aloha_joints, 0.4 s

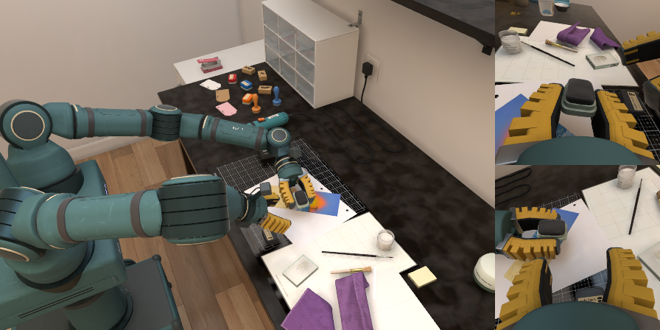R joints 33 58 31 126 15 -62 134, 577 -167 847, 82 -3 -57, -11 -99 -9, 61. L joints 19 108 78 47 140 -61 -91, 657 -133 822, -14 -94 -33, -99 14 0, 32. Torso joints 105. Camera 296 -803 1631, 24 71 -66, 92 -39 -9
[0.339, 1.893, 1.366, 0.821, 2.442, -1.069, -1.591, 0.36, 0.575, 1.020, 0.535, 2.203, 0.258, -1.089, 2.331, 0.69, 0.105]

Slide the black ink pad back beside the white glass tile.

[0.339, 1.893, 1.366, 0.822, 2.442, -1.068, -1.590, 0.26, 0.604, 1.031, 0.648, 2.006, 0.297, -0.854, 2.399, 0.68, 0.105]
